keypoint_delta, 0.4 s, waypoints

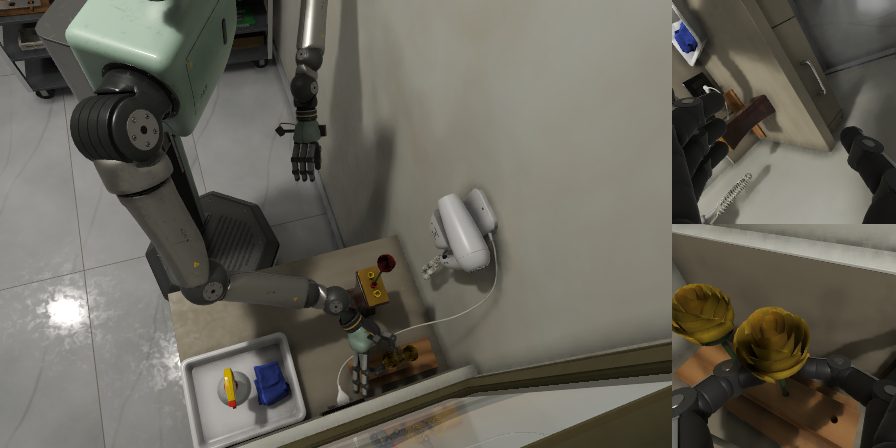R 308 1196 124, 66 42 -62, -67 -2 -74, 17, tips 0 -18 129, 23 103 129, 0 17 130, -23 102 129. L 84 1122 663, 16 71 -69, 39 60 70, 94, tips 0 57 145, 23 -55 147, 0 -55 147, -23 -55 146. Base. Camera 2064, 13 91 40, 99 -14 0

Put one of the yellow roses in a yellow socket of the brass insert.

R500500500491500490508501509t500506500i500500500m500492500r500500500 L500500499504502506498499499t500500500i500500500m500500500r500500500 B500500500
